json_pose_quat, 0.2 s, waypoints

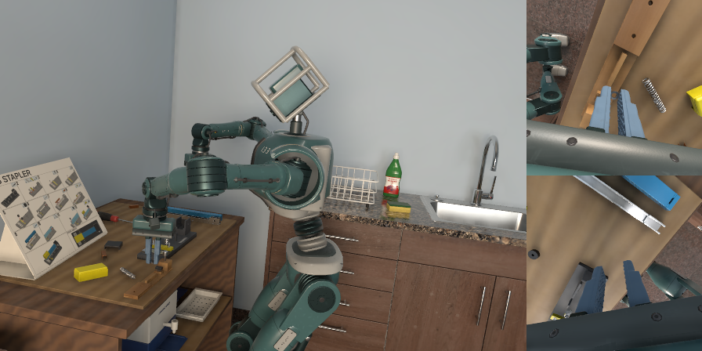R 356 -299 182, 0 0 -100, -86 -50 0, 25. L 423 210 70, 1 0 -100, 100 -4 1, 11. Base. Camera 185 1453 577, -4 -98 -19, -100 3 9
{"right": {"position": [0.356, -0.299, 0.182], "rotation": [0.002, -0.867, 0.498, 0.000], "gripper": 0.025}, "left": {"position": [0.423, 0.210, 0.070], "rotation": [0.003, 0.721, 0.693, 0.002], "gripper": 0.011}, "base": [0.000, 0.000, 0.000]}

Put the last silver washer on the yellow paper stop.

{"left": {"position": [0.419, 0.160, 0.098], "rotation": [0.002, 0.593, 0.805, -0.002], "gripper": 0.000}}
